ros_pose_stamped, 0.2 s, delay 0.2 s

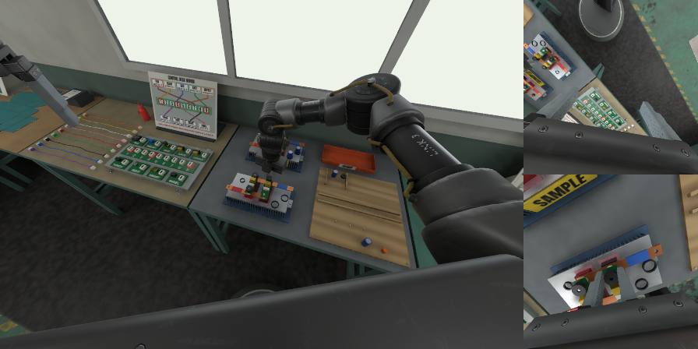R 559 -106 945, 0 0 -100, -60 -80 0, 24. L 400 320 1362, 0 0 -100, -22 98 0, 110. Base. Camera 124 -10 1533, 61 -8 -79, -14 -99 0
right_pose: {position: {x: 0.5590, y: -0.1057, z: 0.9452}, orientation: {x: 0.949, y: -0.317, z: 0.000, w: 0.001}}
right_gripper: {position: 0.0239}
left_pose: {position: {x: 0.4000, y: 0.3205, z: 1.3616}, orientation: {x: 0.110, y: -0.994, z: -0.002, w: 0.000}}
left_gripper: {position: 0.1100}
base: {forward: 0.0000, left: 0.0000, turn_left: 0.000}

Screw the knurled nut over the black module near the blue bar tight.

right_pose: {position: {x: 0.5579, y: -0.1068, z: 0.9450}, orientation: {x: 0.878, y: -0.479, z: 0.000, w: 0.001}}
right_gripper: {position: 0.0389}
left_pose: {position: {x: 0.3999, y: 0.3205, z: 1.3616}, orientation: {x: 0.110, y: -0.994, z: -0.002, w: 0.000}}
